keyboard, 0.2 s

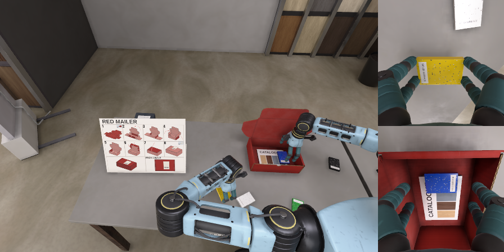R 508 896 607, 0 100 0, -6 0 -100, 95, tips 19 -56 131, 19 56 131, -19 56 131, -19 -55 131. L 153 910 394, 0 100 0, 30 0 -95, 69, tips 19 41 131, 19 -44 131, -19 -44 131, -19 42 131. Base. Camera 986, -1 75 66, 100 1 0

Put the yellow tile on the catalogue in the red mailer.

R> r19 s17 e2 L> d15 r26 w13 e1 x15
